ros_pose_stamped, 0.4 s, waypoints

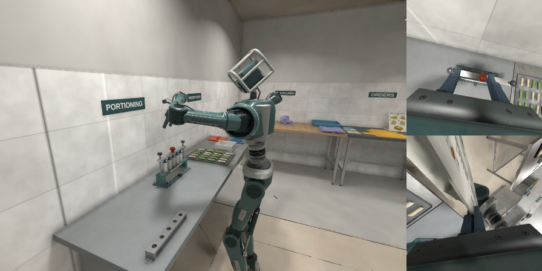R 109 -408 252, -40 61 -68, -87 -1 50, 2. L 539 139 387, 50 1 -87, 1 -100 -1, 60. Base. Camera -157 1169 638, 38 -89 -25, -92 -40 1
right_pose: {position: {x: 0.1085, y: -0.4084, z: 0.2518}, orientation: {x: -0.590, y: 0.702, z: 0.396, w: 0.048}}
right_gripper: {position: 0.0025}
left_pose: {position: {x: 0.5393, y: 0.1392, z: 0.3870}, orientation: {x: -0.966, y: -0.002, z: -0.259, w: 0.005}}
left_gripper: {position: 0.0598}
base: {forward: 0.0000, left: 0.0000, turn_left: 0.000}

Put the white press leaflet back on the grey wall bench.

right_pose: {position: {x: 0.1085, y: -0.4086, z: 0.2523}, orientation: {x: -0.589, y: 0.702, z: 0.397, w: 0.047}}
right_gripper: {position: 0.0003}
left_pose: {position: {x: 0.5426, y: 0.1835, z: 0.4669}, orientation: {x: -0.966, y: -0.004, z: -0.258, w: 0.006}}
